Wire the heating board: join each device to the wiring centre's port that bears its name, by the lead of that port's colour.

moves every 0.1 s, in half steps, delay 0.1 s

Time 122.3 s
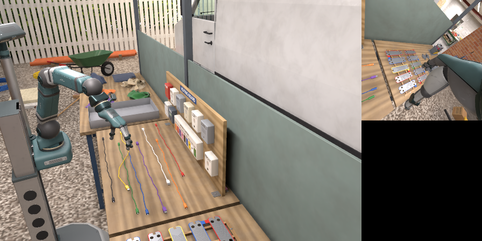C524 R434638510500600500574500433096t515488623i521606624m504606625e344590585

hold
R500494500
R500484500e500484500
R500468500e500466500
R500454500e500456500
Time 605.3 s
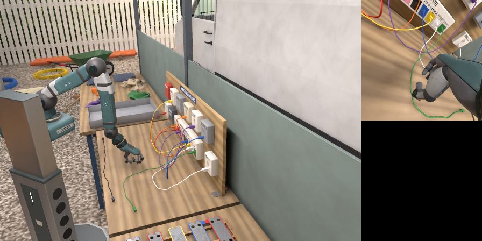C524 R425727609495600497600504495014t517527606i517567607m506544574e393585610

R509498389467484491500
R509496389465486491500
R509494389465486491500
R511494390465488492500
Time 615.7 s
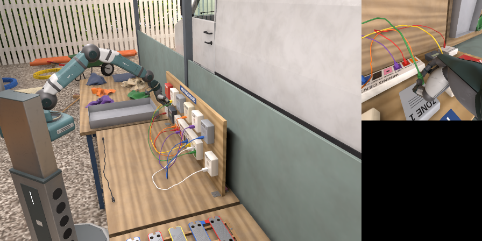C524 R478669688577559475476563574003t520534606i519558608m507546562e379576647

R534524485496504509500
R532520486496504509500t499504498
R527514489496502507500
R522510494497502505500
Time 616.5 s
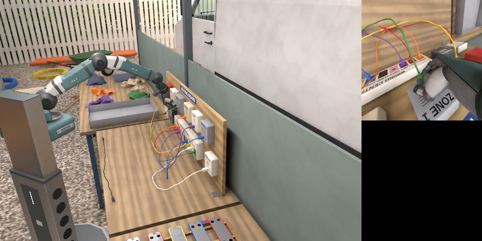C524 R487675685571564470473564572003t520534606i519558608m507546562e387587648

R507500504
R510500502t499505498i501494497
R510500502t499507497i501493496
R510500502t499508496i501492495
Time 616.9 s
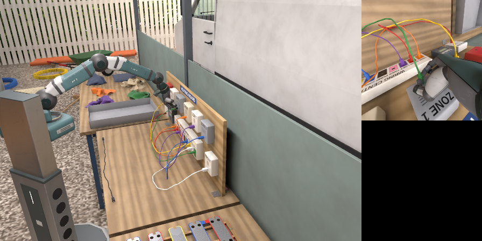C524 R488675685571564470473564572003t520534606i519558607m507546562e387588648

Rt499509496i501491495
Rt499510495i502490494
R508498502t499511495i502489494
hold
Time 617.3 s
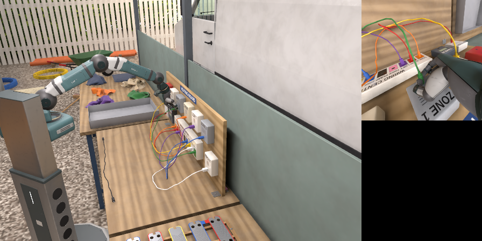C524 R488675685571564470473564572003t521534606i520558607m507546562e388589648

hold
hold
hold
hold
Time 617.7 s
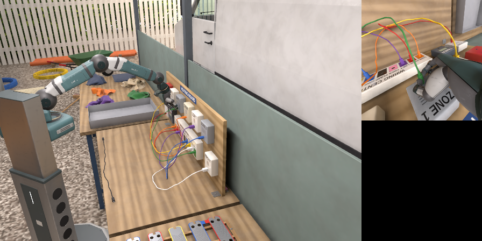C524 R489675685571564469473564572003t520534606i520558607m507546562e388589648

hold
R510498502t499517491i502484491m500499501
R512496501t500521487i503481487
R516496501t500522487i503480487
R516496501i504479486
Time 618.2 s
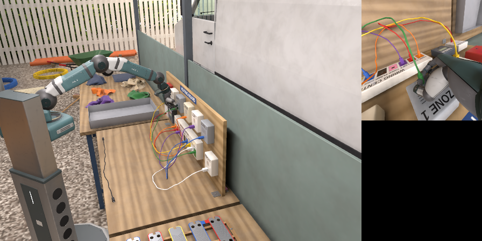C524 R489675686571564469473564572002t520534606i519558607m507545563e388590648

R518496502
R522496503
hold
hold
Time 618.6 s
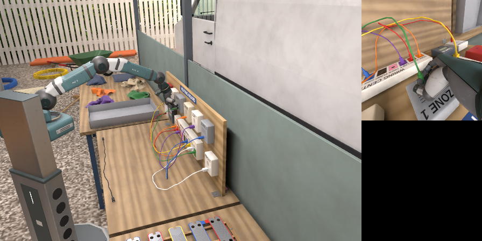C524 R490675686570564469472564571002t521535606i519558607m507545563e389591648

hold
R510498500
R502498498
R498500500
R494500499
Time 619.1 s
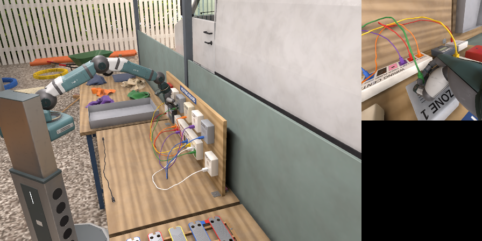C524 R490675686571564470473564571002t521535606i518558608m507545563e388590648

R494500499
R494500501t500520487i504480486m500501499
Rt501522485i505479484
hold
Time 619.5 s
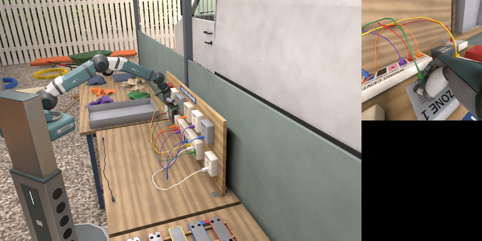C524 R489675686571564470473564572002t520535607i518558608m507545563e388589648

hold
R496498499t500512493i502488493
R494496499t501500500i500499500
Rt500498500i500502500
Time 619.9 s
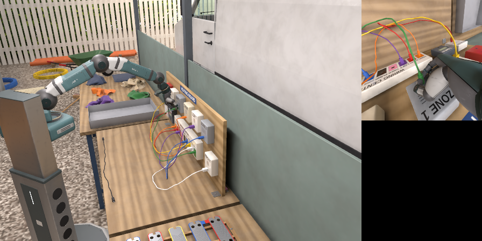C524 R489675686571564469473564572002t520535607i518558609m507546562e388589648

R494494501t500495501i500504500
R491480496t499491500i500510498m500499503
R483458492500502500500t498491500i499510498m500499506
R470436486502504500500t498496500i499506499
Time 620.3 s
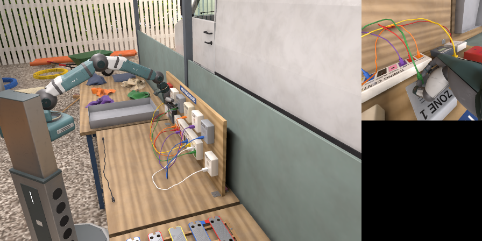C524 R488672685571564470473564572012t519528607i518565608m507545564e386585647

R459420481504506499500t498500499i499501500m500500506
R452416467506510499500m500500506
R449428452508516500500m500499505
R453470435511524498500m500499504
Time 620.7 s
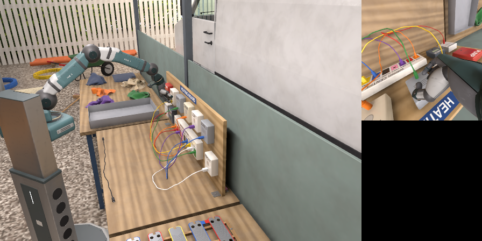C524 R479656680570564468478562576015t517526606i517568608m507544571e375568641

R458516419513530499500
R465550415513530499500
R470564418513530497500
R472572420511528496500
